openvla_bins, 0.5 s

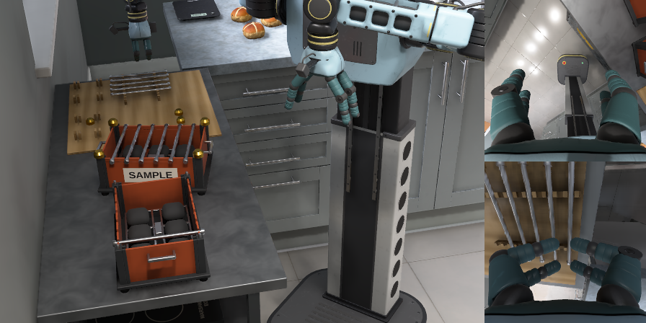R -314 -316 2286, 7 91 41, -18 -39 90, 12, tips 19 -15 109, 19 14 109, -19 14 109, -19 -14 109. L 161 -110 1461, 4 86 52, -83 -26 50, 112, tips 19 66 131, 19 -66 131, -19 -66 131, -19 66 131. Base. Camera 960, -4 -86 -51

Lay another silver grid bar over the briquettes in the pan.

123 142 135 128 128 128 27 128 128 128 128 128 128 128 128 128 128 128 128 128 128 128 128 128 128 255 128 128 128 128 128 128 128 128 128 128 128 128 128 128 128
